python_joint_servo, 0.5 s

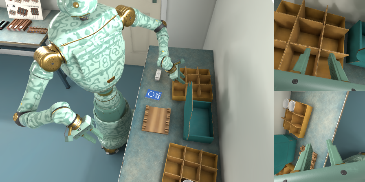R joints 11 52 -2 133 87 -100 -83, 424 -290 299, 55 26 -79, -32 -81 -49, 33. L joints 12 57 -41 119 35 -98 -58, 410 390 126, 52 42 -75, 64 -77 1, 42. Torso joints 436. Base. Camera 832 -346 1123, -47 36 -81, 68 73 -6
right.servo_j([0.198, 0.915, -0.035, 2.329, 1.519, -1.752, -1.440])
right.gripper.move(0.033)
left.servo_j([0.207, 0.993, -0.712, 2.069, 0.611, -1.708, -1.018])
left.gripper.move(0.042)
torso.move(0.436)
base.move(0.000, 0.000, 0.000)

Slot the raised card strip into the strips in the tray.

right.servo_j([0.198, 0.915, -0.035, 2.327, 1.519, -1.752, -1.441])
left.servo_j([0.224, 1.116, -0.586, 2.354, 0.927, -1.997, -0.876])
left.gripper.move(0.066)
